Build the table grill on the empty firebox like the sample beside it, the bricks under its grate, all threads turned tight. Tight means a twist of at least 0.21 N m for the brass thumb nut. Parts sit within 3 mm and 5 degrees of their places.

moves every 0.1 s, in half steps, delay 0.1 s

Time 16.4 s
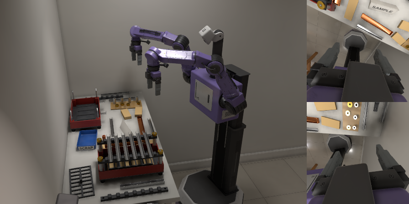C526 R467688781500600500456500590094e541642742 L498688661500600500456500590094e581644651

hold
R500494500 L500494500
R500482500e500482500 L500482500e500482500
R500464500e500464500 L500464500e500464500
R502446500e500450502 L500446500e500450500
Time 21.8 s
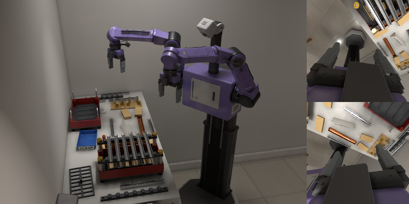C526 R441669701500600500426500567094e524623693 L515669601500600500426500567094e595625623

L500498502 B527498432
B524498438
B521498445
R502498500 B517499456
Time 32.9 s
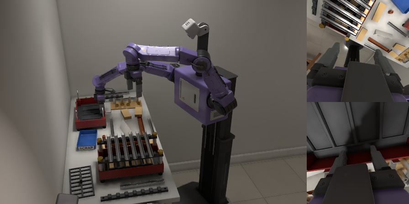C526 R408755726499600500480499598065e476658696 L474670619501600500450500587094e559625615

R542498513
R542498513
R542498513
R540498513
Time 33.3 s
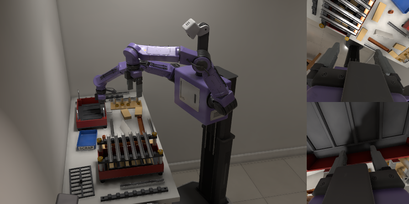C526 R409755726499600501480499598065e477657696 L474670619500600500450500587094e559625615

R540498511 L517494502
hold
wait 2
R527502508
R516504507
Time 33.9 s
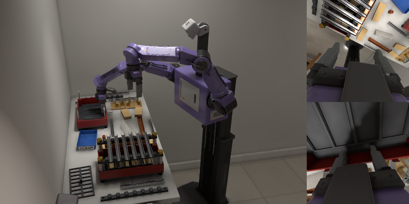C526 R410755726499600500480499598065e477656695 L474670618501600500450500587094e559625615

R507506505e488520503
R498506502e488520503
R497490503e498506500
R496468501e503490503
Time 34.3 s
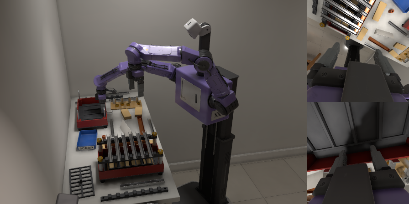C526 R410755726500600501480499598065e476659696 L476669619500600500450500587094e559625615

R495440497e513474501
R495426495e517468502
R497432497e515470503 L503500497
R498448498e511478504
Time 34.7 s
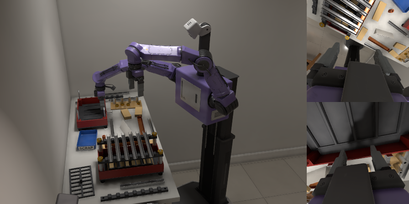C526 R409747726501600501480499598065e478655696 L476669619500600500450500587094e559625615

R500472500e505488503
R500490502e502496502 L498500502
hold
hold
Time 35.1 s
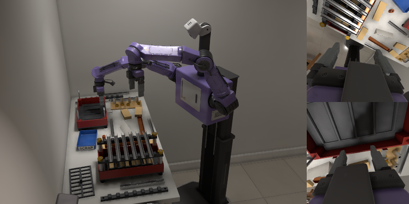C526 R408740726501600501480499598065e479652697 L476669619500600500450500587094e560625615

hold
R513486501500484500500
R530478503498464500500
R554488504498434500500e536462488
